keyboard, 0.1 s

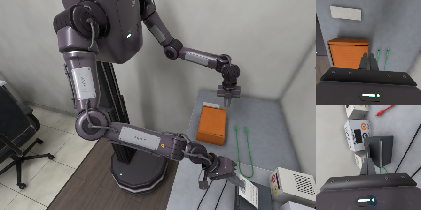R 270 619 241, 78 53 -33, -49 85 21, 0. L 364 620 675, 13 99 -4, 93 -14 -34, 8. Base. Camera 753, -4 66 75, 100 5 0

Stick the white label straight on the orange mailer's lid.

R> d1 r5 l1
